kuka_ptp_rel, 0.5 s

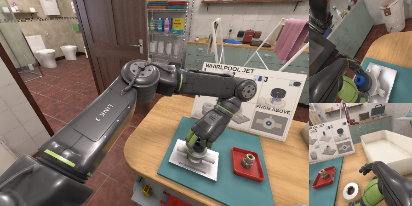R joints 65 102 -80 132 -116 19 -96, 404 -293 87, 26 70 -67, 94 -34 1, 82, tips 15 -2 125, 24 95 126, 6 96 125, -10 40 66, -21 39 59. L joints 106 8 -109 67 128 -113 -151, 445 74 102, 1 0 -100, 88 -47 1, 50, tips 15 -14 124, 25 -79 126, 7 -80 126, -10 -43 56, -22 -42 51. Torso joints 350. Base. Camera 97 43 488, 71 43 -56, 52 -85 0

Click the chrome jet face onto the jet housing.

R: PTP_REL {A1 0.00, A2 0.11, A3 0.05, A4 0.09, A5 0.06, A6 -0.01, A7 -0.03}
R: GRIP(82.0)
L: PTP_REL {A1 0.35, A2 14.02, A3 -0.12, A4 7.07, A5 14.45, A6 22.96, A7 44.66}
L: GRIP(57.0)
L: SET_thumb({thumb_x 0.0, thumb_y -0.5, thumb_z 0.1})
L: SET_index({index_x -1.0, index_y -0.9, index_z 0.0})
L: SET_middle({middle_x -0.5, middle_y -0.1, middle_z -1.0})
L: SET_ring({ring_x 0.4, ring_y 3.1, ring_z 8.5})
L: SET_little({little_x 0.8, little_y 3.5, little_z 6.5})
